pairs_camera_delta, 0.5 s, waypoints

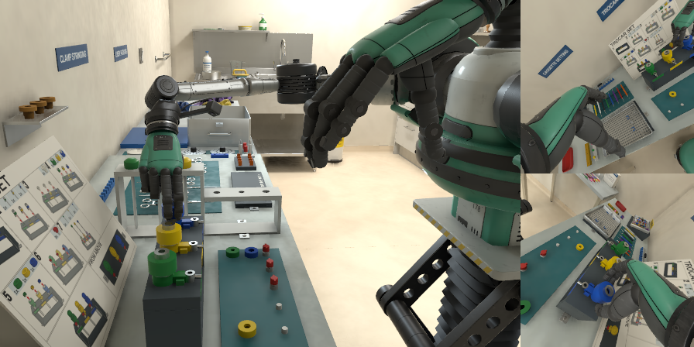R -164 61 816, -2 95 31, 18 31 -93, 49, tips 15 15 125, 24 79 126, 6 79 126, -10 40 66, -21 39 59. L 108 -24 404, -2 95 32, 99 -2 11, 96, tips 15 12 123, 21 -106 124, 4 -106 125, -13 -107 122, -28 -104 102. Base. Camera 483, 2 -95 -32

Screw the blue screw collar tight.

R: position x=+0 y=+0 z=+1 rotation rx=+0.4 ry=+0.6 rz=+0.2 grip=-12 thumb thumb_x=+0 thumb_y=+6 thumb_z=+0 index index_x=+0 index_y=-7 index_z=+0 middle middle_x=+0 middle_y=-6 middle_z=+0 ring ring_x=+0 ring_y=+0 ring_z=+0 little little_x=+0 little_y=+0 little_z=+0 | L: position x=+1 y=-1 z=+1 | base forward=+0 left=+0 turn_left=+0.0
